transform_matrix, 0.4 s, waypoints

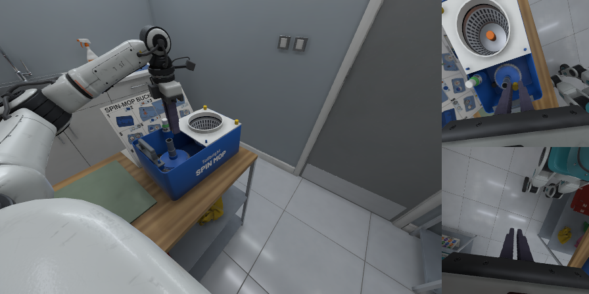R 362 -279 310, 0 1 -100, -7 100 1, 9. L 439 450 256, 0 0 -100, -31 -95 0, 16. Base. Head 34 40. Camera 140 48 570, 63 43 -65, 56 -83 0
right matrix: -0.998 -0.065 -0.001 0.362 -0.065 0.998 0.014 -0.279 0.000 0.014 -1.000 0.310; gripper: 0.009
left matrix: 0.949 -0.315 -0.004 0.439 -0.315 -0.949 0.000 0.450 -0.004 0.001 -1.000 0.256; gripper: 0.016
base: 0.000 0.000 0.000
head: 0.599 0.701

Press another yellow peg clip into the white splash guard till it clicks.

right matrix: -0.998 -0.065 -0.001 0.361 -0.065 0.998 0.015 -0.280 0.000 0.015 -1.000 0.310
left matrix: 0.949 -0.315 0.001 0.515 -0.315 -0.949 0.001 0.375 0.001 -0.001 -1.000 0.246; gripper: 0.008
